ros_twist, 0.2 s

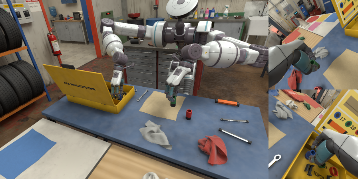R 781 -260 74, -1 1 -100, 100 6 -1, 33, tips 21 32 153, 30 84 154, 6 85 155. L 827 130 176, 0 0 -100, -95 31 0, 20, tips 22 -37 153, 30 -76 155, 6 -79 154. Base. Camera 1564 293 668, -76 -41 -51, -44 89 -7

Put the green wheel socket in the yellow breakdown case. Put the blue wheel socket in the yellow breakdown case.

right_twist: {linear: {x: 0.000, y: 0.000, z: 0.081}, angular: {x: 0.00, y: 0.00, z: 0.00}}
right_gripper: {position: 0.032}
right_thumb: {thumb_x: 0.000, thumb_y: 0.000, thumb_z: 0.000}
right_index: {index_x: 0.000, index_y: 0.000, index_z: 0.000}
right_middle: {middle_x: 0.000, middle_y: -0.007, middle_z: -0.005}
left_twist: {linear: {x: -0.012, y: -0.085, z: -0.002}, angular: {x: 0.00, y: 0.00, z: 0.00}}
left_gripper: {position: 0.005}
left_thumb: {thumb_x: 0.000, thumb_y: 0.000, thumb_z: 0.000}
left_index: {index_x: 0.000, index_y: 0.000, index_z: 0.000}
left_middle: {middle_x: 0.000, middle_y: 0.000, middle_z: 0.000}
cmd_vel: {linear: {x: 0.000, y: 0.000}, angular: {z: 0.00}}
